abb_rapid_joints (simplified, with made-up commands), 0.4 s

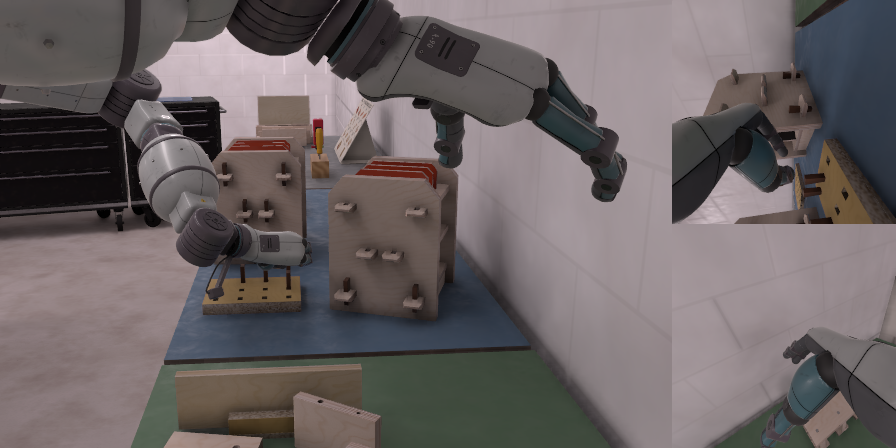R joints 118 61 -105 85 67 -40 97, 905 -433 459, 48 51 -72, 73 -69 0, 119, tips 21 -14 152, 34 129 154, 9 130 155. L joints 87 47 -113 104 0 -94 59, 704 376 105, 19 86 -48, -98 12 -16, 8, tips 21 -38 153, 24 -78 155, 9 -54 92. Torso joints 541. Base. Camera 704 -1005 565, 7 96 -26, 100 -7 -1
T_ROB_R: MoveAbsJ [117.7,61.2,-104.9,84.9,66.6,-39.9,96.5], v10, fine, tool0;
T_ROB_R: g_MoveTo 119.0;
T_ROB_R: Set_thumb [21.2,-13.8,151.8];
T_ROB_R: Set_index [33.6,129.0,154.0];
T_ROB_R: Set_middle [9.0,130.0,154.6];
T_ROB_L: MoveAbsJ [87.3,47.1,-113.0,104.3,0.4,-93.9,58.6], v10, fine, tool0;
T_ROB_L: g_MoveTo 8.1;
T_ROB_L: Set_thumb [21.3,-37.7,153.2];
T_ROB_L: Set_index [23.7,-78.3,155.1];
T_ROB_L: Set_middle [8.8,-54.1,92.5];
Set_torso [540.7];
Set_base [0.0,0.0,0.0];

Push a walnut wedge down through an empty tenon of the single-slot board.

T_ROB_R: MoveAbsJ [117.6,61.1,-104.9,84.7,66.7,-39.8,96.4], v10, fine, tool0;
T_ROB_R: Set_thumb [21.2,-13.7,152.1];
T_ROB_R: Set_index [33.6,129.6,154.0];
T_ROB_R: Set_middle [8.9,130.2,154.6];
T_ROB_L: MoveAbsJ [86.4,49.4,-112.2,102.0,2.7,-93.5,60.4], v150, fine, tool0;
T_ROB_L: g_MoveTo 7.5;
T_ROB_L: Set_thumb [21.6,-37.8,153.2];
T_ROB_L: Set_index [23.5,-78.9,155.5];
T_ROB_L: Set_middle [8.8,-54.0,92.6];
Set_base [0.1,0.0,0.0];
